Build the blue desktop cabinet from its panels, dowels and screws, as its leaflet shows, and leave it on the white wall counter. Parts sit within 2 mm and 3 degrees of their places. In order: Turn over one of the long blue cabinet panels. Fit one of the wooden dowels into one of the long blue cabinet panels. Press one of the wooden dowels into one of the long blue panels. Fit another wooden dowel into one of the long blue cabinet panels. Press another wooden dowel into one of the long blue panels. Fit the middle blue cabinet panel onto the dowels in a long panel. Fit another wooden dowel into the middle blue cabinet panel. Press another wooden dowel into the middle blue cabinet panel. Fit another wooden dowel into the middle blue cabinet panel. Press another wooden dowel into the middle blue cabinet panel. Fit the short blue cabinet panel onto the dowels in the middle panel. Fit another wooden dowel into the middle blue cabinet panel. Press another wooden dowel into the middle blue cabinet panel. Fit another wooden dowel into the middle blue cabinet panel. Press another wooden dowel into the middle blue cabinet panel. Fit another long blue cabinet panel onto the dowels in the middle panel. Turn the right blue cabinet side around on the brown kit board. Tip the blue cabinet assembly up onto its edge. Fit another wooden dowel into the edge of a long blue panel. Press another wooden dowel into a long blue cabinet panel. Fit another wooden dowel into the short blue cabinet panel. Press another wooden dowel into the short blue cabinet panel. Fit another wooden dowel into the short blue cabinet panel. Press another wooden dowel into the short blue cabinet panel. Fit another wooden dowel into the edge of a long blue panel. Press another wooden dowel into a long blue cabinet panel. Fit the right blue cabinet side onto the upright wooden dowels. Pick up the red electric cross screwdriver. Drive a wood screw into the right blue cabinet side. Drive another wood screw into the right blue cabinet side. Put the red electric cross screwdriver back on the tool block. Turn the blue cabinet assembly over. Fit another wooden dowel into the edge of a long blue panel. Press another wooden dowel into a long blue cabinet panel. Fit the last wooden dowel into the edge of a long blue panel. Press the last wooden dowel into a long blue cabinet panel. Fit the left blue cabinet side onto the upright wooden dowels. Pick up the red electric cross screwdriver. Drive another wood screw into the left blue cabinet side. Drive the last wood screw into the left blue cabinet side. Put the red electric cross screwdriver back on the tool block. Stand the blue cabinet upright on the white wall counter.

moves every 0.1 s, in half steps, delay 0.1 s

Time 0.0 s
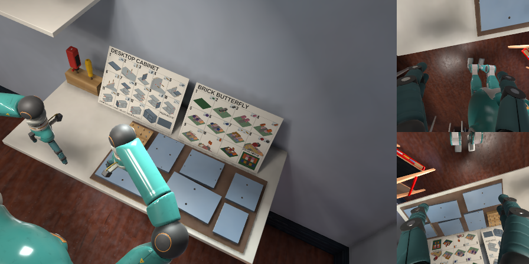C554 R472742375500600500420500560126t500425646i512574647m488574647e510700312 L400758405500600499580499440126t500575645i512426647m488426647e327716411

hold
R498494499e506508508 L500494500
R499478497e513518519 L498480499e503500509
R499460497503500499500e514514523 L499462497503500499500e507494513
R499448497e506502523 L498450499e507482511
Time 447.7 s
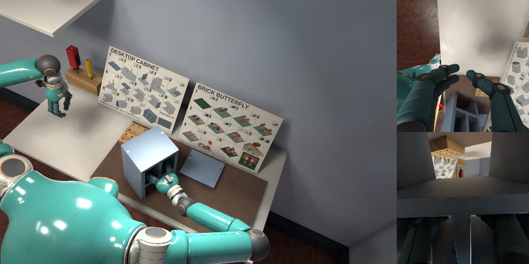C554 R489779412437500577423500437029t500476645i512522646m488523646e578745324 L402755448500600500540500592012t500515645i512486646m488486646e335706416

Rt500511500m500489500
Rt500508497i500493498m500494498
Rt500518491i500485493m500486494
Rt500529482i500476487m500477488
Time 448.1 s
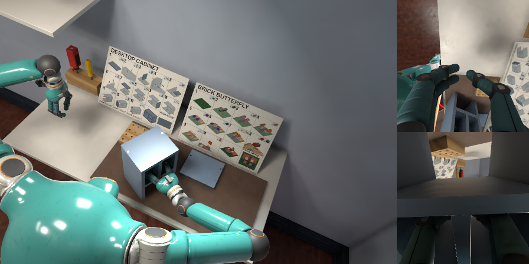C554 R490779412437500577423500437013t500485646i512514647m488514647e578745324 L402755448500600500540500592012t500515645i512486646m488486646e335706416

Rt500530482i500476487m500477488
Rt500530481i500475487m500476488
Rt500530481m500476488
Ri500475487
hold
R501494498497502503500
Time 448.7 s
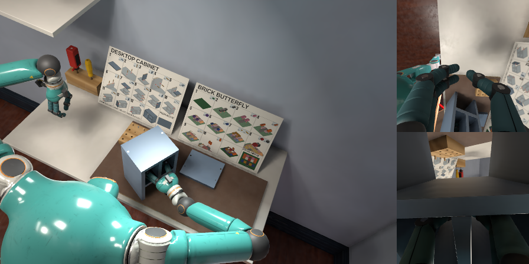C554 R489779412436500577423500436009t500487644i512513646m488513645e578745324 L402755448500600500540500592012t500515645i512486646m488486646e335706416

R501480498491502510500
R503464499483500520500
R499446502477500533500
R497446501470500541500
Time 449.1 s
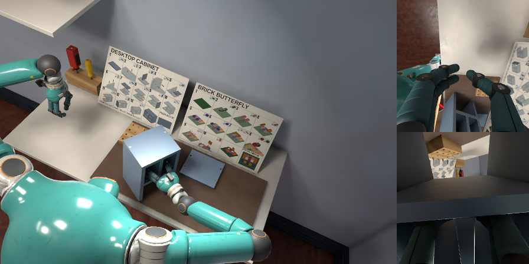C554 R490774412437501578424481438009t500487644i512513646m488513646e579742323 L402755448500600500540500592012t500515645i512486646m488486646e335706416

R498458499468500542500
R501476498468500542500m500475487
R501492498468502542500
R501500498468502542500
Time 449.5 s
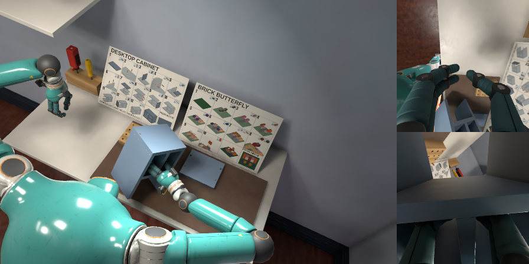C554 R490769412437500578434448446009t500487644i512513646m488513646e580740322 L402755448500600500540500592012t500515645i512486646m488486646e335706416

R501504498468500542500
R501506498468500542500e498508499
R501508498466500542500
R501508498466500542500
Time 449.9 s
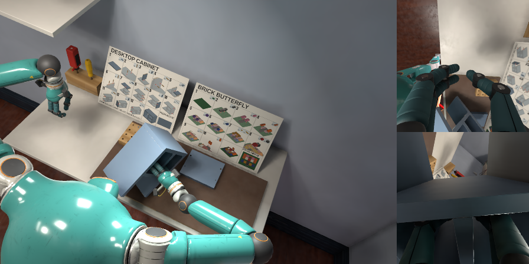C554 R490771412437500578455419464009t500486644i512512646m488513645e580742321 L402755448500600500540500592012t500515645i512486646m488486646e335706416

R501506498468500542500
R501506498468500542500
R501506498466502542500
R501506496466502542500
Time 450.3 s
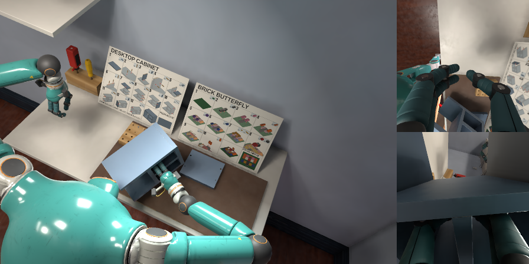C554 R491773411437500578483402487009t500485644i512511645m488512645e579744320 L402755448500600500540500592012t500515645i512486646m488486646e335706416

R501506496468500542500
R503508499468500542500e498506499
R501508498467500544500e499504502
R501506498465500544500
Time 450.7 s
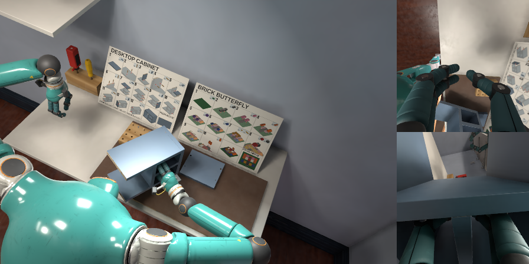C554 R491775411438500578515402512009t500485644i512511645m488512645e579746319 L402755448500600500540500592012t500515645i512486646m488486646e335706416

R501506496466500542500
R503506497468502542500
R501508498468502542500
R501506498468500542500
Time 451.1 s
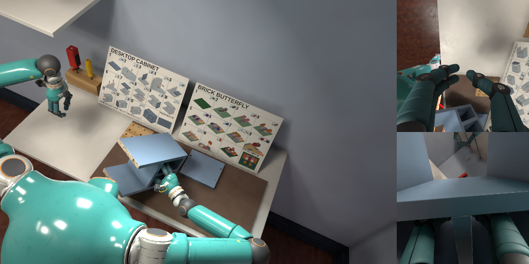C554 R491778411438500579544417535009t500485644i512511645m488512645e579748318 L402755448500600500540500592012t500515645i512486646m488486646e335706416

R501506498466500542500
R501506498466500542500
R501506498467500544500
R501514498467500544500e498506506
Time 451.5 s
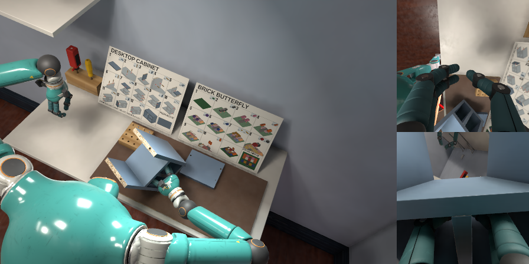C554 R492780410438500579566446552009t500485644i512512645m488512645e578749318 L402755448500600500540500592012t500515645i512486646m488486646e335706416

R501526498468500542500e495510509
R500534500469500541500e493516508
R501534498472500537500e493518508
R499532497476500530500e495516509
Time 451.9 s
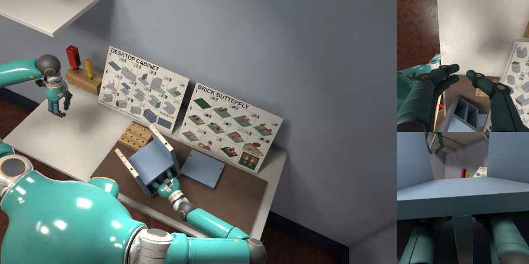C554 R492787410438500578577483561009t500486644i512512646m488512645e577752319 L402755448500600500540500592012t500515645i512486646m488486646e335706415

R501528498483500520500e494514506
R500516500492500512500e494510505
R500512500e497508503
R498506499e499504504
